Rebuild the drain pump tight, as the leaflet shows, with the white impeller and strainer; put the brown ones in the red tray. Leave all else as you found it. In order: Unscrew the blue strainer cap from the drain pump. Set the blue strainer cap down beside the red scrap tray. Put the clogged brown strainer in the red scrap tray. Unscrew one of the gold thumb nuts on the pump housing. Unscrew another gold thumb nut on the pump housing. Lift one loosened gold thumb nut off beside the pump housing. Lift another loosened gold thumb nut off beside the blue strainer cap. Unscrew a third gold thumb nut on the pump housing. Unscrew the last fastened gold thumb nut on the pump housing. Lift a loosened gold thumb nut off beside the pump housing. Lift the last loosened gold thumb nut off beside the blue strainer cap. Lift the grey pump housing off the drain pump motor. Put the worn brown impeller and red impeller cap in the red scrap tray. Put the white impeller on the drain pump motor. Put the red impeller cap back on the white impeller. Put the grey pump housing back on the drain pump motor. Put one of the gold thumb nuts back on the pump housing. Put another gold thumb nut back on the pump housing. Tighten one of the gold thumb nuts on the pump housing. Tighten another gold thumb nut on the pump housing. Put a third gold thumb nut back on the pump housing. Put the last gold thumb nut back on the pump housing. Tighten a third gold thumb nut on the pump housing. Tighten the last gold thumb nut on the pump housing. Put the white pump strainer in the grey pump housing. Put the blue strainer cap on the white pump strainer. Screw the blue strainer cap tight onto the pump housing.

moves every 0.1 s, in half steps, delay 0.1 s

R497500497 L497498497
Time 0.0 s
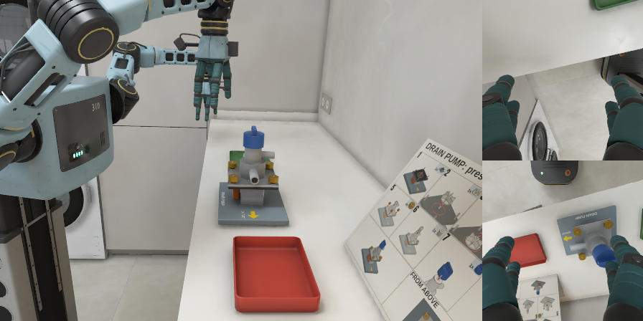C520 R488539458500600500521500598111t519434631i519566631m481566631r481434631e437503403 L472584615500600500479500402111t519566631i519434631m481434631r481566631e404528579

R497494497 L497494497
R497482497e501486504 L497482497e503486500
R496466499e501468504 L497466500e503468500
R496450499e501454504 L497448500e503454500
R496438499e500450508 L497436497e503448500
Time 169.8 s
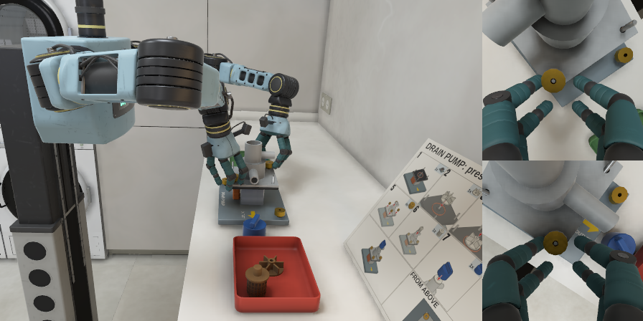C520 R499593465520597516560500420031t518474632i519521631m481521631r481479631e476519382 L526592499486597479418500557033t519520631i519471632m481479631r481521631e480534566

R458500515t501504499 L539500494i500508499
R442498480t501501500e485492478 L544498535i500503500m500499500
R461498457i500499499 L517496555i500501500
R496500455t500499500i500493498 L482498547t499492499i500499500
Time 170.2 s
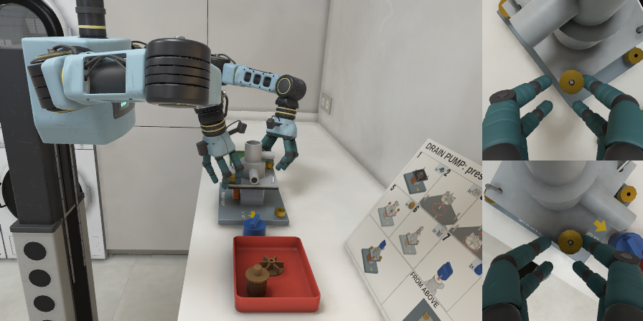C520 R493593465521597516560500420030t519479631i519526632m481521631r481479631e476518383 L532593500485597479418500558029t519525632i519479631m481479631r481521631e482534562

R539500485 L455500506t500494499
R556500520i500498500 L451500467t500499500
R532500545t500501500 L479500447
R498500545t500506499 L512500453i500509498
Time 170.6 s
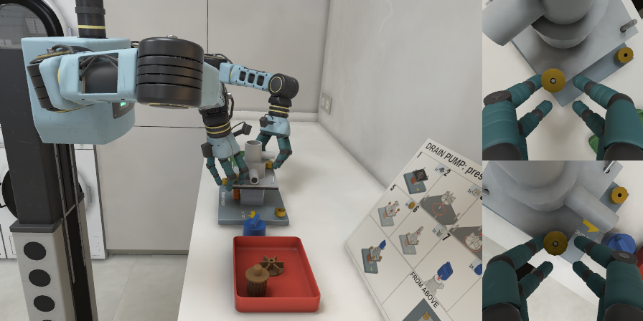C520 R499593465520597515560500420031t518474632i519521631m481521631r481479631e476519382 L526593500486597479418500557033t519520631i519471632m481479631r481521631e480535566

R456498516 L539498494t500501500i500508498
R440498481t500501500e487494479 L543498533i500503500
R461498454e471494458 L515498553
R498500453i500492498 L482498547t499492498i500499500e485494541
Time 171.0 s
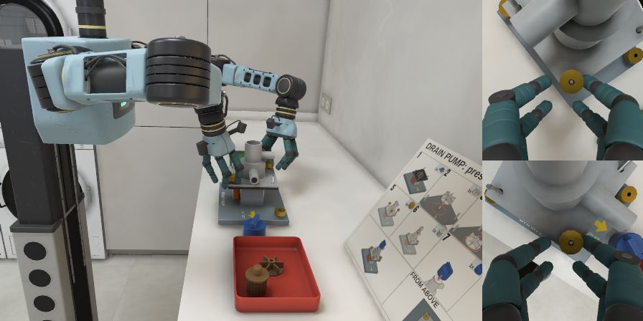C520 R494593466521597516560500420033t518479631i519528632m481521631r481479631e478519386 L532593499485597479418499558032t519528632i519479631m481479631r481521631e482535561

R538500484 L455500506t500494499i500499500e488496533
R556500520i500498499 L451500467t500499500e499498504
R532500545 L479500447e512500470
R499500547 L512502453i500509499
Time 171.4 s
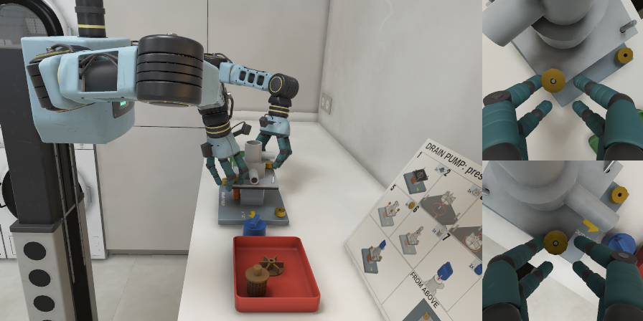C520 R499593465520597516560500420031t518474632i519521631m481521631r481479631e476518382 L526593499486597479418500557033t519521631i519471632m481479631r481521631e480534566

R458498515t500504499 L541500495i500508499
R442498480t500501499 L544498535i500503499
R461498454i500499500 L515496553
R496500455t500499500i500493499 L481498546t499492498i500499500
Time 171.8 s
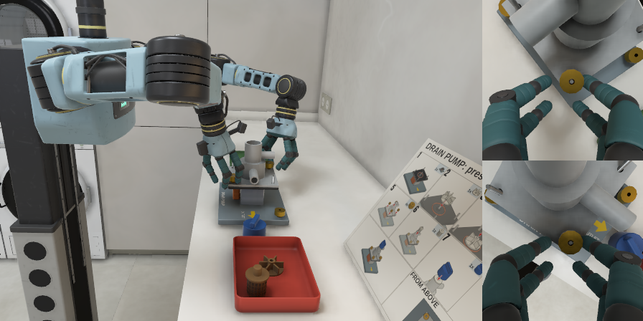C520 R494593466521597516560500420032t518479631i519528632m481521631r481479631e478518386 L532593499485597479418499558032t519527632i519479631m481479631r481521631e482534561

R538500484i500495499 L455500506t499494499
R556500520i500498500e519500529 L451500467t500499500
R532500545e531494549 L479500447
R499500547t501506499 L512500453i500509499
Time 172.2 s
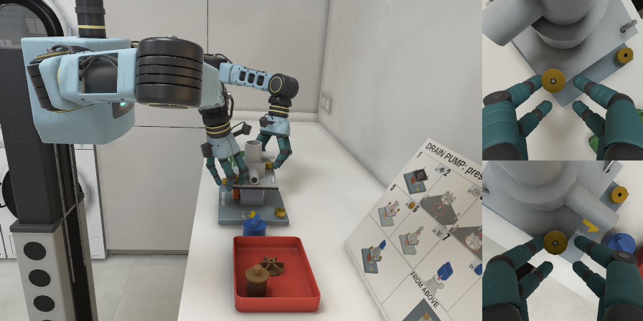C520 R499593465520597515560500420031t518474632i519521631m481521631r481479631e476519382 L526593499486597479418500557033t518521631i519471632m481479631r481521631e480535566

R458498515 L541500495i500508499
R442498480t500501500 L544498535i500503499
R460498455 L515498553e493492521
R496500455 L481498546t499492498i500499500
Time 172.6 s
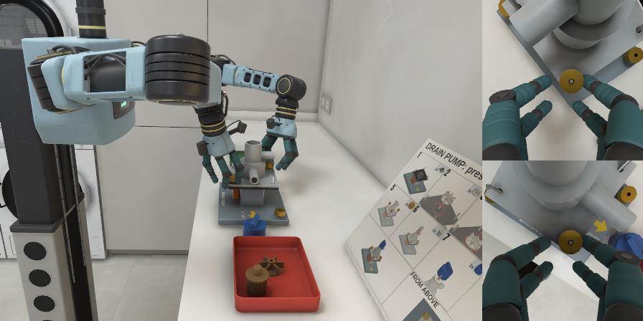C520 R494593466521597516560500420033t519479631i519528632m481521631r481479631e478518386 L532593499485597479418499558031t519527632i519479631m481479631r481521631e482535561

R538500484i500495498 L455500506
R556500520i500498499 L451500467t500499500
R532500545 L479500447
R499500547e529494550 L512502453i500509499
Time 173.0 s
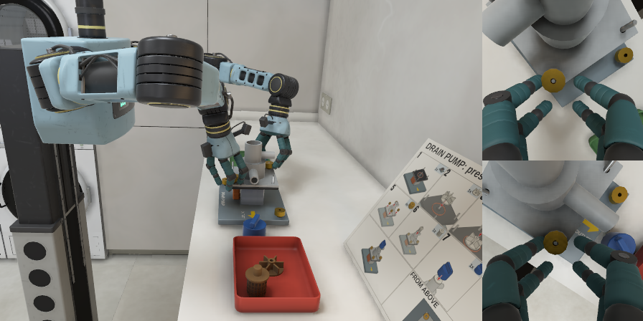C520 R499593465520597516560500420031t518474632i519521631m481521631r481479631e476518382 L526593499486597479418500557034t518521631i519471632m481479631r481521631e480534566

R458500515t500504499 L541500495i500508499
R440498481t500501500 L546498533i500503499
R454498464i500499500 L526498548
R480500469i500492499 L502498538t499492498i500499500
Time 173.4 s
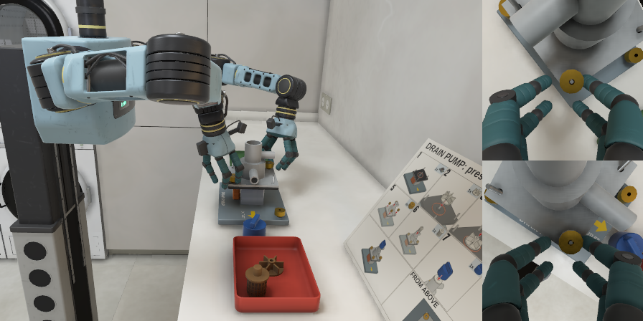C520 R494593466521597515560500420033t518479631i519528632m481521631r481479631e478517386 L532593499485597479418499558032t519528632i519479631m481479631r481521631e482534560

R500500480i500493499 L490500521t499493498
Ri500498500 Lt500498499
Lt500501500
hold
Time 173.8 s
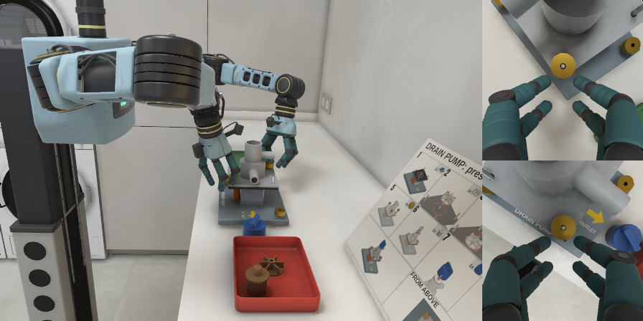C520 R493593463520597516560500420026t518479631i519521631m481521631r481479631e475518381 L531593503485597479418500558025t518520630i519479631m481479631r481521631e481535564

hold
R505500491 L487498507
R517500486 L476498508
R537500502 L462498485
R550498529 L457498456
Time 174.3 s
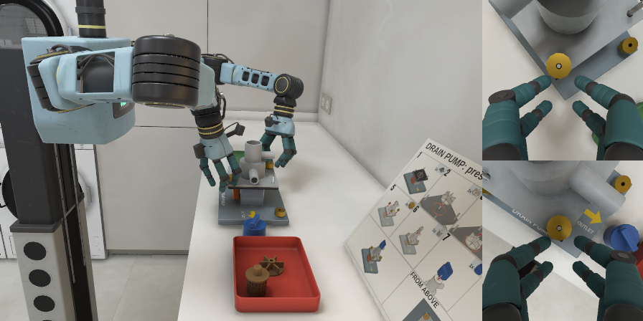C520 R495593461520597515560500420027t518478631i519521631m481521631r481479631e474518380 L529593503485597479418500558027t518522631i519478631m481479631r481521631e480535566

R531498549e532496548 L481500442
R498500548t501506499e529494550 L515502453i500509498
R459500516t501504499 L541500495i500508498
R442498480t500501500 L543498536i500503499
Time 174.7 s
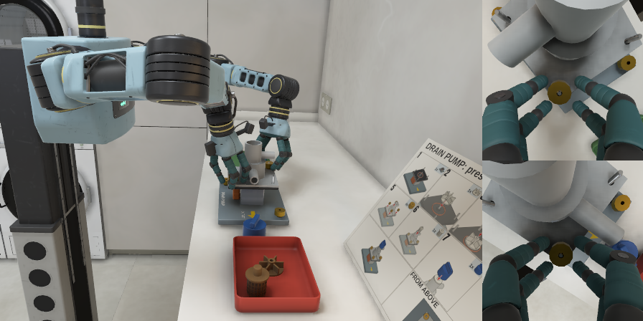C520 R499593468520597515560500420027t518478631i519521631m481521631r481479631e479518387 L527593496485597479418500557029t518522631i519476631m481479631r481521631e482535562

R461498454 L514498555t500497500
R496498455i500493498 L481498546t499492499i500499501e487496540
R538500484i500494498 L455500504t500495499e488492533
R556500520i500498499 L453500466t500499500e500496503
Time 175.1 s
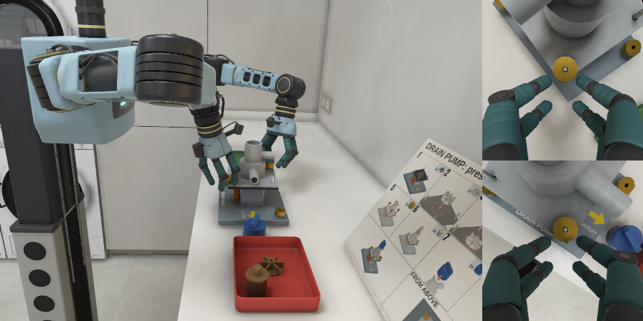C520 R494593463521597516560500420028t518479631i519523631m481521631r481479631e475518381 L530593502485597479418500558027t519522631i519479631m481479631r481521631e481535564

R532500545 L479500447
R499500547 L513500454i500509498
R458500515t501504499e507494515 L541498495i500508498
R442498480t500501499 L544498535i500503499
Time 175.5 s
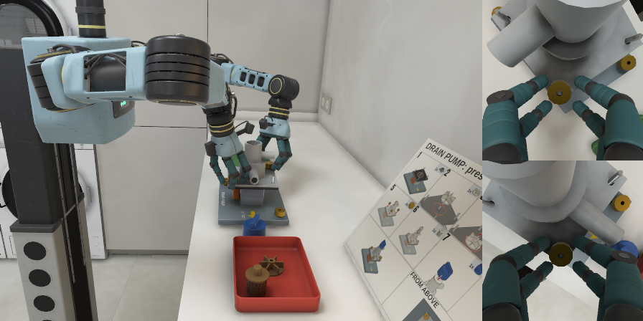C520 R499593468520597515560500420027t518478631i519521631m481521631r481479631e479518387 L527593496485597479418500557029t519521631i519476632m481479631r481521631e482534562

R460498455i500499500 L515498553i500501500
R496498455t500499500i500493499 L481498546t499492498i500499500
R538500484 L455500506t499494498
R556500520i500498500 L451500467t500499499
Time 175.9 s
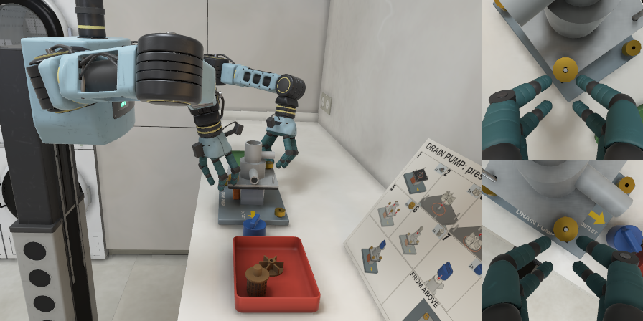C520 R494593462521597516560500420027t518479631i519523631m481521631r481479631e475518381 L529593503485597479418500558026t519522631i519479631m481479631r481521631e480535566

R532500545 L479500447
R498500545t501506499e528494546 L512500453t500501501i500508499e519496452
R458498515 L541498495i500508499
R442498480t500501500 L544498535i500503500
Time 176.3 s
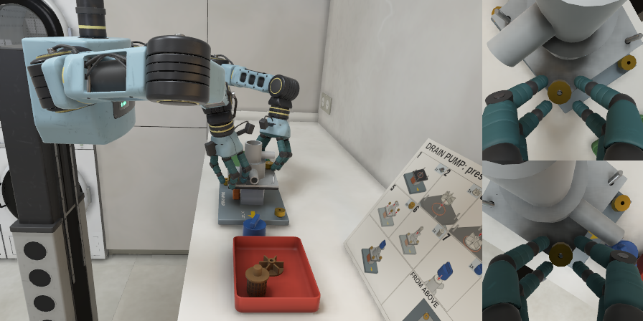C520 R499593468520597515560500420027t519478631i519521631m481521631r481479631e478518387 L527593496485597479418500557028t519521631i519476631m481479631r481521631e482535562

R461500457 L517498555i500501500
R498500456 L481498546t500492498i500499500
R538500484i500495499 L455500506
R554500519 L451500467t500499500
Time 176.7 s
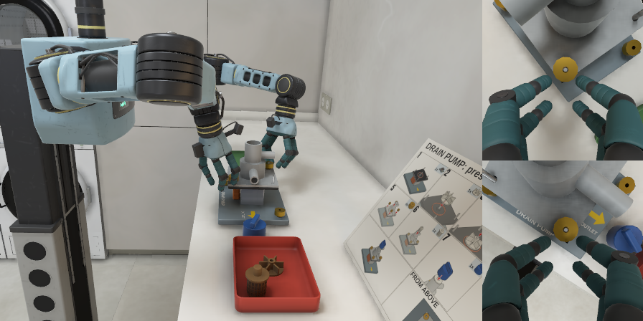C520 R493593463521597516560500420028t519479631i519523631m481521631r481479631e475517382 L531593502485597479418500558026t518522631i519479631m481479631r481521631e481535564

R532498545i500499500e531496549 L479500447
R498500545e528492546 L512500453i500509499
R458498515t500504499 L539498494i500508499
R442498480t500501500 L543498533i500503500
